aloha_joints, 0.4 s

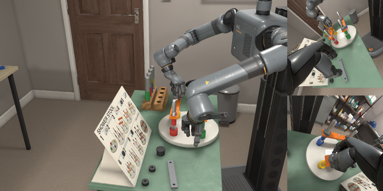R joints 37 51 -48 114 95 -79 -68, 425 -87 173, 1 0 -100, -56 83 0, 28, tips 16 26 123, 26 70 124, 6 71 124, -13 40 61. L joints 82 91 -103 90 147 -64 -98, 485 399 232, 0 0 -100, 0 100 0, 49, tips 17 -14 123, 27 -79 125, 6 -79 125, -13 -40 67. Torso joints 719. Base. Camera 800 1314 916, -12 -88 -46, -99 15 -3
[1.438, 1.588, -1.804, 1.576, 2.559, -1.123, -1.711, 0.51, 0.017, -0.014, 0.123, 0.027, -0.079, 0.125, 0.006, -0.079, 0.125, -0.013, -0.040, 0.067, 0.645, 0.898, -0.835, 1.981, 1.665, -1.382, -1.179, 0.30, 0.016, 0.026, 0.123, 0.026, 0.070, 0.124, 0.006, 0.071, 0.124, -0.013, 0.040, 0.061, 0.719, 0.000, 0.000, 0.000]

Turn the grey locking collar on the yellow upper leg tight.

[1.437, 1.583, -1.804, 1.570, 2.560, -1.124, -1.712, 0.51, 0.017, -0.014, 0.123, 0.027, -0.080, 0.125, 0.006, -0.079, 0.125, -0.013, -0.040, 0.067, 0.374, 1.033, -0.792, 2.260, 1.132, -0.979, -0.287, 0.14, 0.020, 0.053, 0.113, 0.025, 0.055, 0.120, 0.006, 0.055, 0.118, -0.013, 0.041, 0.057, 0.719, 0.000, 0.000, 0.000]
